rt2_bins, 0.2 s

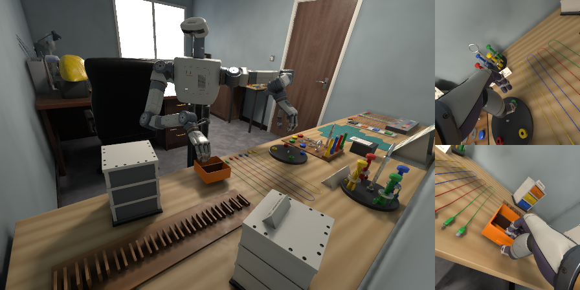R 568 117 836, 25 18 -95, 76 57 31, 15, tips 15 30 125, 20 61 125, 3 60 124, -12 70 122, -28 72 109. L 434 502 981, 4 2 -100, -73 -68 -4, 30, tips 15 -24 124, 23 -69 125, 6 -69 125, -10 -40 66, -21 -39 60. Base. Camera 1374 176 1314, -90 0 -44, -5 100 8

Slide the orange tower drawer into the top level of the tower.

0 129 103 152 128 128 123 253 128 128 128 128 128 128 128 128 128 128 128 128 128 128 128 128 128 128 128 128 128 174 128 128 128 128 128 128 128 128 128 128 128 128 128 128 128 128 128 128
